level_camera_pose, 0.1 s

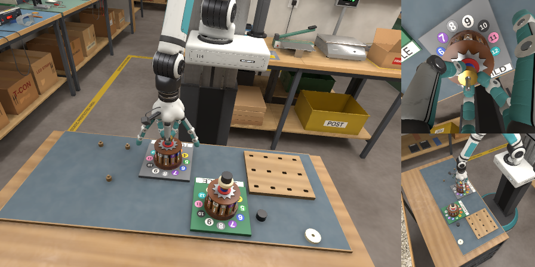R -64 513 642, 0 100 0, -5 0 100, 22, tips 0 -19 146, 91 -29 144, 15 12 145, -10 16 146, -93 -30 143. Base. Camera 639, 5 60 80, 100 -8 0
R484628411500600500495500600022t500500500i500500500m500500500r500500500l500500500 B500500500

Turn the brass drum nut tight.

R484628411500600500497500600010t500499500i502499500m499501500r500501500l498500500
